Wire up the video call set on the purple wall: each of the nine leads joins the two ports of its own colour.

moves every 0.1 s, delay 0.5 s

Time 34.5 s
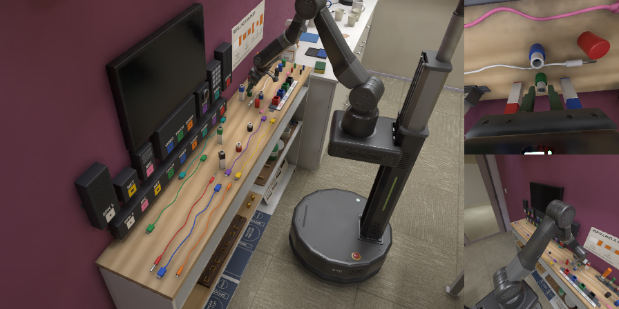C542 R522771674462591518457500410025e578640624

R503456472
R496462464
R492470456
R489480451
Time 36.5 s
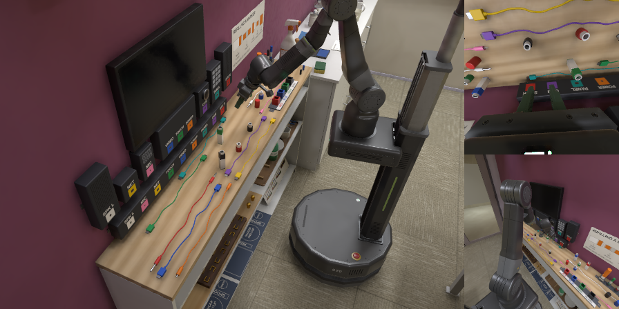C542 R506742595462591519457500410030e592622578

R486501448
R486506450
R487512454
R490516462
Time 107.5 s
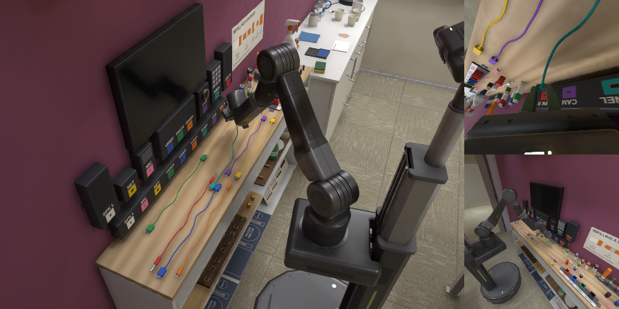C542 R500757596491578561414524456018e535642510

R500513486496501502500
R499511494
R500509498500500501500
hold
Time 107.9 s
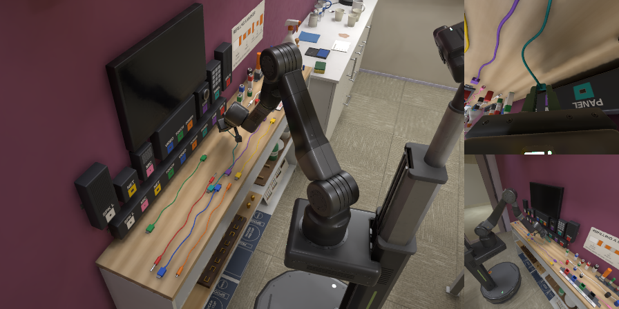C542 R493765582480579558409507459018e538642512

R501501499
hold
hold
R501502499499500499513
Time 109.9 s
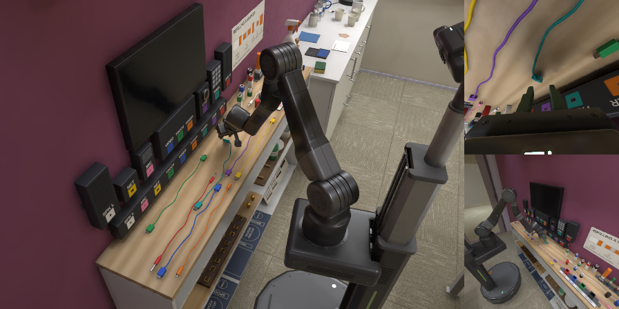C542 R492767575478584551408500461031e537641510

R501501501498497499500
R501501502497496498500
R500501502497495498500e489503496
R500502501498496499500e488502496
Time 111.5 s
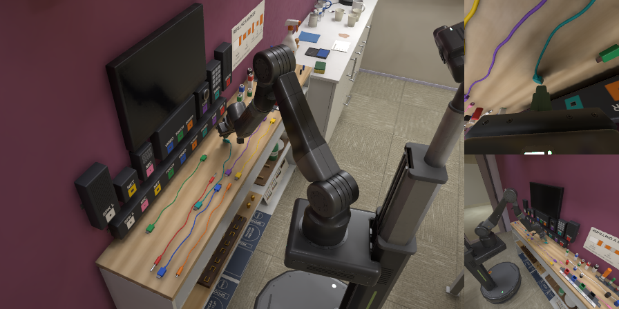C542 R492769577477587544412500453000e532642508

R504499499487502503500
R503500499485502507500
R504500499484502508500
R503500499483501509500
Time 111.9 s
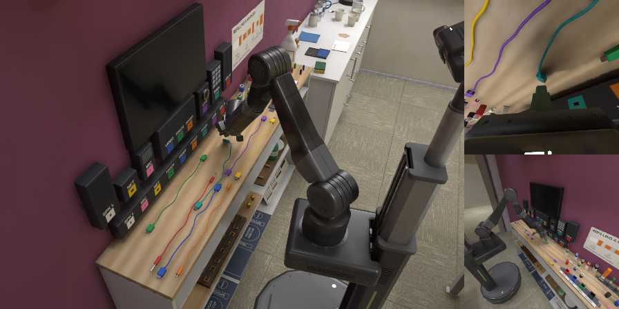C542 R494768578483589543412506454008e528642505

R502499499483500509500
R502499499484500510500
R503499499485500510500
R503498500487499508500
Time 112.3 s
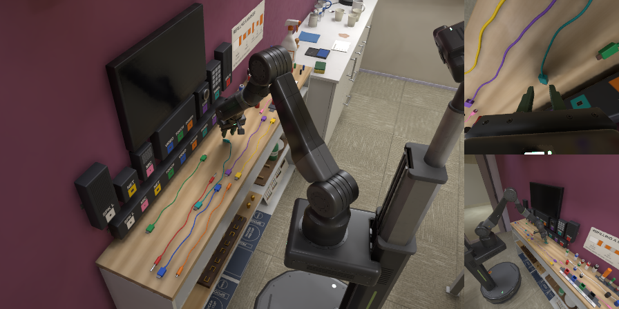C542 R495768578481594528410495456031e529642506

R503498500490499506500
R502499499494499504500
hold
R500499499499500501500
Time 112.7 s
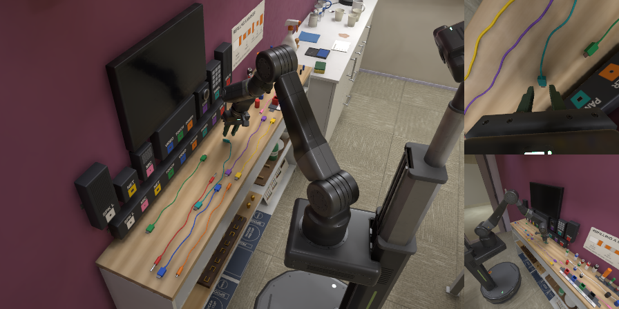C542 R496768578469595504412473461031e535645513

hold
hold
R499504498
R497510497499499499500
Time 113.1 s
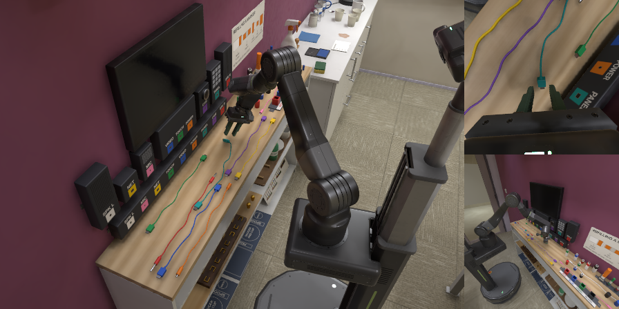C542 R497768578460591490416459465031e538649519

R495513496
R495512497
R495511497499499500500
R495510497
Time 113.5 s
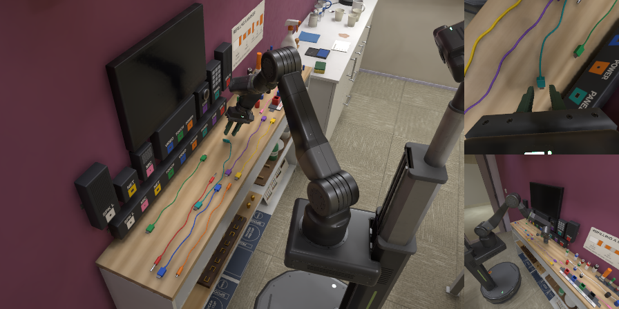C542 R497768578459590489416458465031e539649520

R497506498
hold
hold
R501499499500500499469
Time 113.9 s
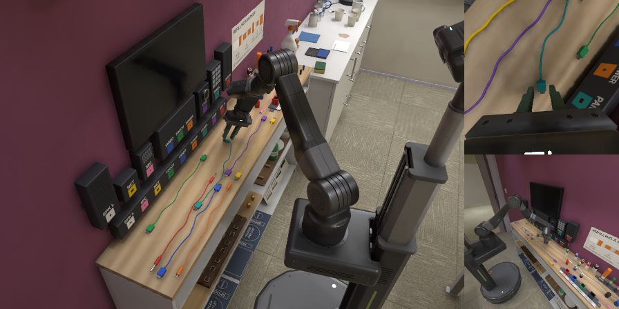C542 R495773577460591488416458465031e536652521

hold
R501499499500500500500
R501499499
hold
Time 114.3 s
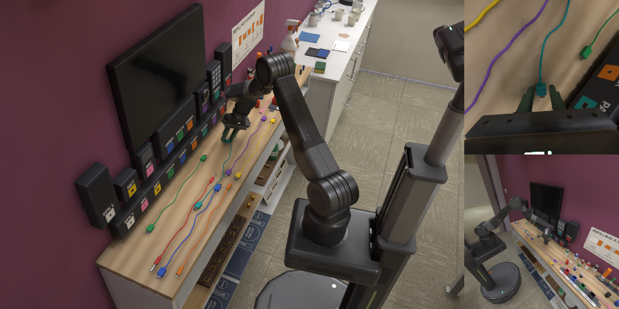C542 R493776577460591486417458465031e535655523

hold
R501497499
R501489499
R500481498501500500500
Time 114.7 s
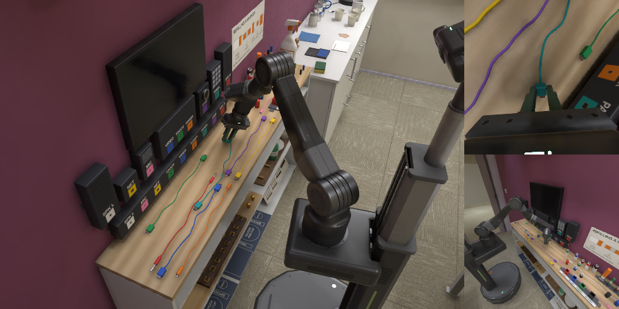C542 R493776577461591486416458465019e535655523

R500482498507497500500
R499487498513495500500
R498492497516494500500
R498494497517493501500
R498495498517492502500
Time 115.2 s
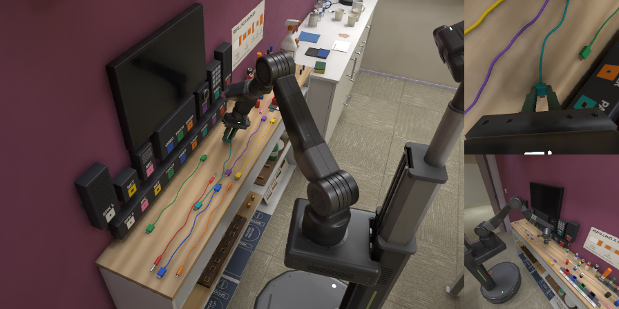C542 R493774577461591486416458465018e535654522

R498495498516492503500
R497495497516492504500
R497494496516492504500
R497494497516491505500
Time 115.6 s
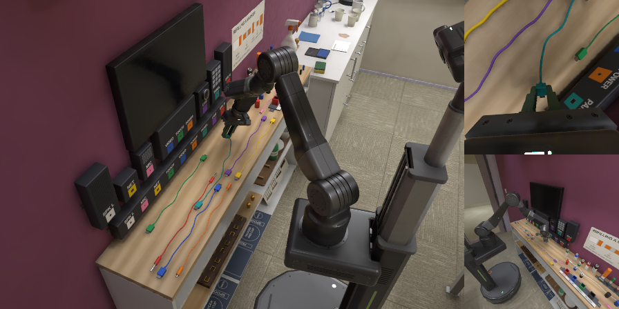C542 R493769576461592498419465454018e535647516

R497494497515491506500
R498494497514491507500
R497493496514490507500
R497494495514489507500
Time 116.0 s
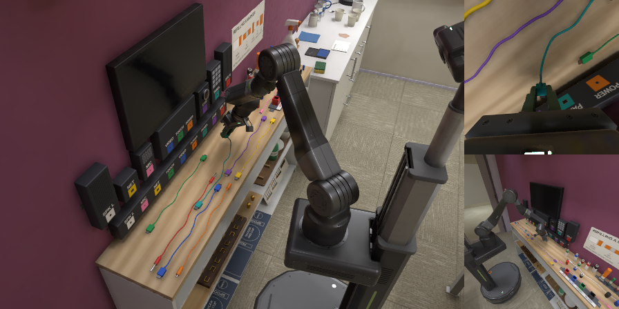C542 R491767576456589515427475437018e536642511

R496494495513489508500
R496494495512490509500
R496494496512490509500
R494498496509492507500
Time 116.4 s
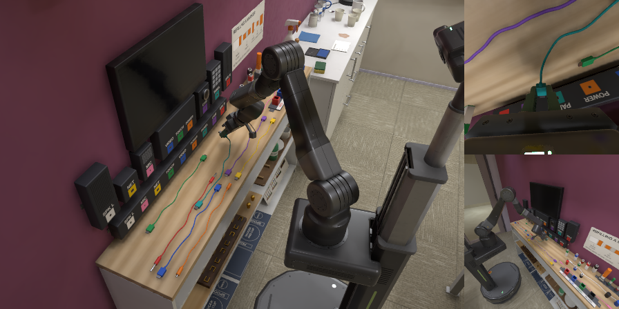C542 R490765575447580528437485424018e539639509

R493502497505495504500
R495503497
R499501498501499501500
hold
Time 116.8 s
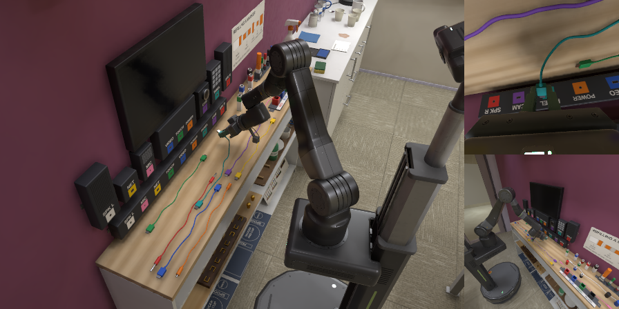C542 R488763573434567534450495413018e545639513

hold
R499500499499500497500
R498501499497500494500
R497501500496500491500
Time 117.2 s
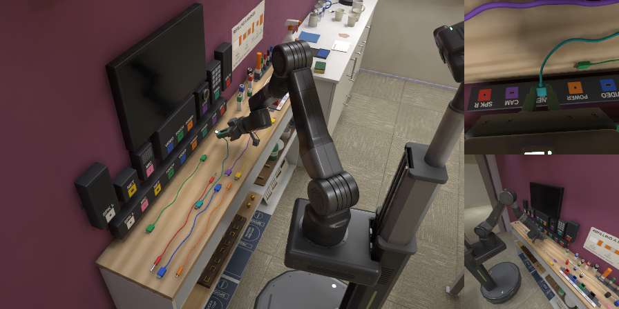C542 R486763572427560534457500410018e546642516

R497502500495500488500
R496502501494500486500
R496501501493501485500
R496501502493501484500
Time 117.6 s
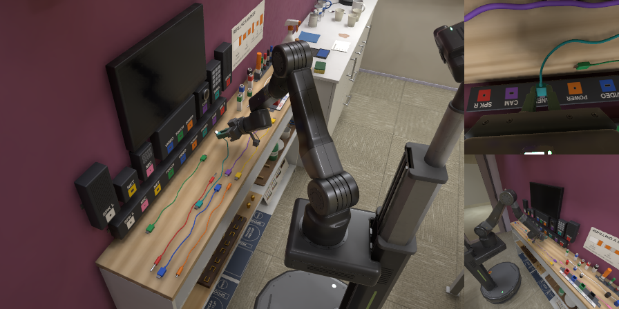C542 R486764572428560534458500409018e546642516

R495501501494500485500
R494501502495500486500
R493500503496501489500
R490500504497501493500
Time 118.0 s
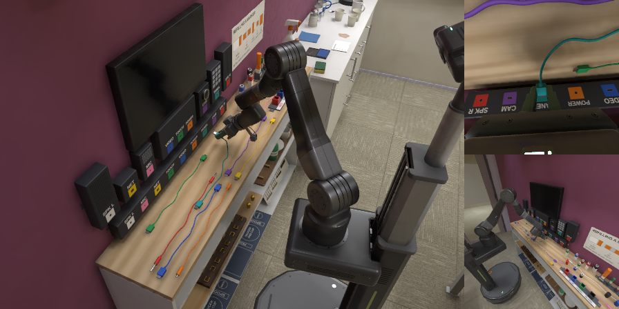C542 R484765573438574528458499409018e539640511

R487499505
R489499505
R494499502
R496499500
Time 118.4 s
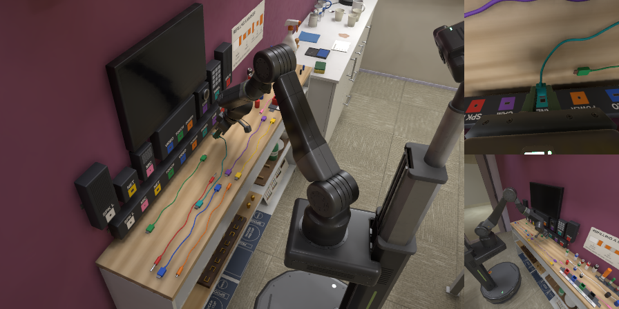C542 R482765574456587520458500409018e531642507

R496499501
R494499502
R491498504
R486498506
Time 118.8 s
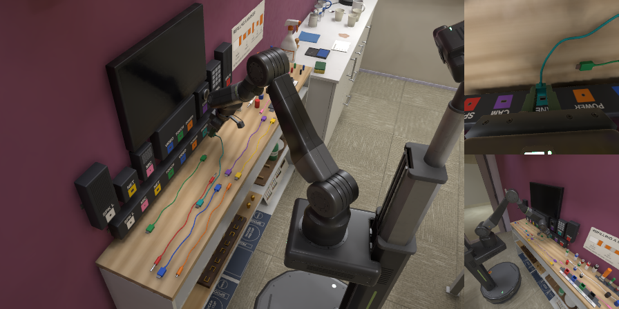C542 R477766576462591518457500410018e527645507

R482498508
R484498507
R489498505
R494498503
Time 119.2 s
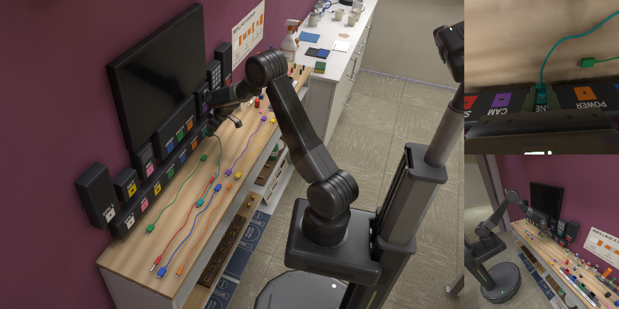C542 R475766577462591518457500410018e526646508

R498498501
R499498500
hold
hold
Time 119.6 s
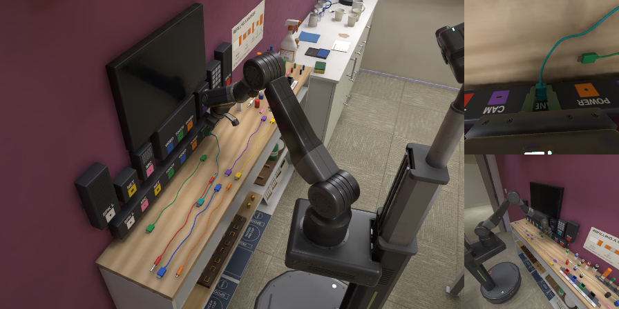C542 R472766578463592516458499409018e524648509

R498498499
R499498499501500501510
hold
hold
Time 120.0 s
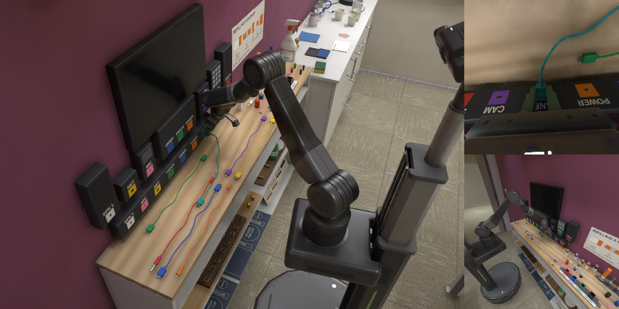C542 R472766578462591517457500410018e524647508

hold
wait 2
R502497499
R505490497
R510480496
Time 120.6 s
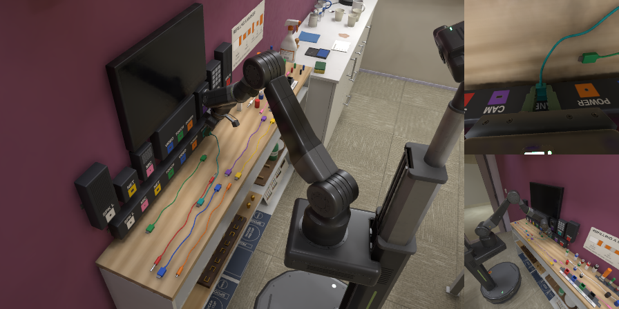C542 R472766578462591518457500410026e524647508

R518468497500503500500
R525462500500506501503
R531467507500512501500
R533476515500516500500
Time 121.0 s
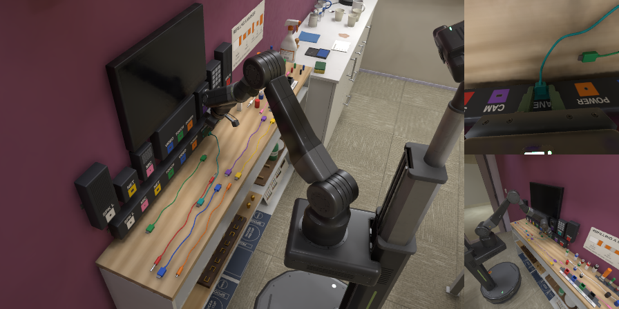C542 R472765578462591518457500410028e525647508

R531485518500518500500
R528490517500519500500
R525495516500519500500
R522497517500519500500
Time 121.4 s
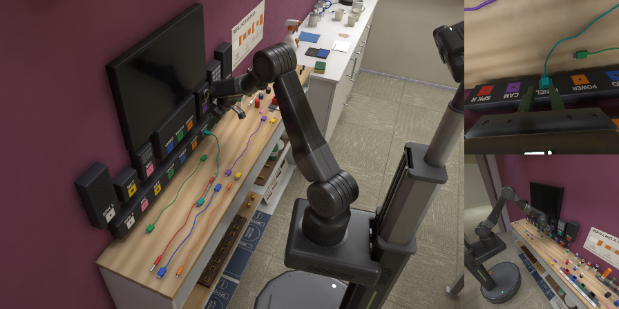C542 R481752578462590521452500413028e532638503

R521499517500519500500
R521500516500519500500
R521500516501519500500
R521499516501519500500
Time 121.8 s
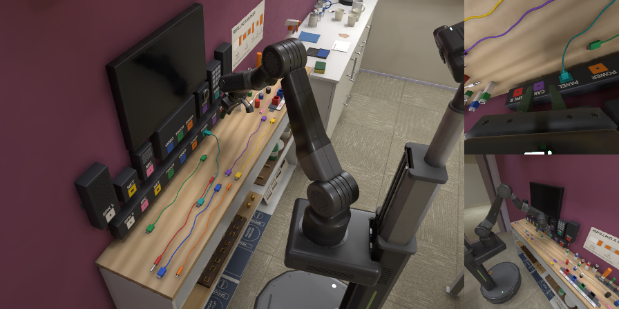C542 R493746586469590530430499429031e538634501

R522499515500519500500
R522499515500519500500
R522499516500519500500
R522499516500519500500
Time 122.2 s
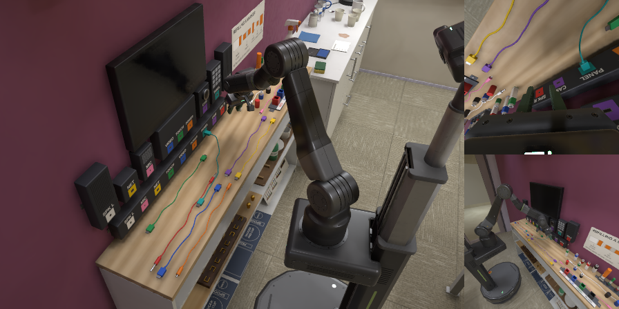C542 R502746594478590537413499451031e540635503

R522499515500519500500
R521498515501519500500
R521498515501519500500
R523502515500518500500
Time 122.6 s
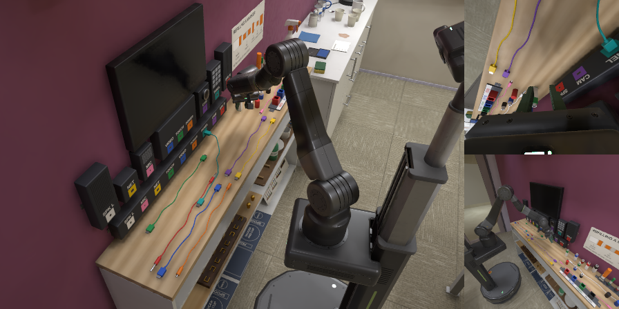C542 R511746601489590541403499478031e541636506

R525511517500518500500
R527521518500517500500
R526531518500514500500
R524536516500511500500
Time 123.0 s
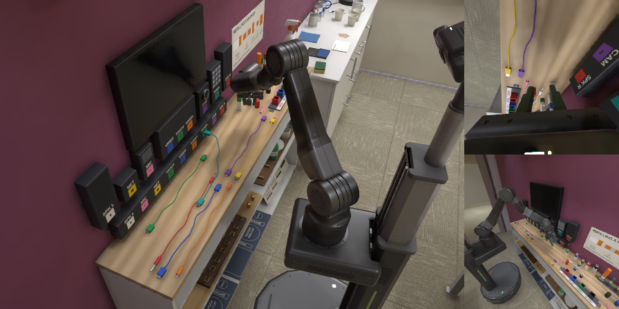C542 R521746608501590543400499506031e541639510

R519532512501507500500
R513522508501504500500
R507511504
hold
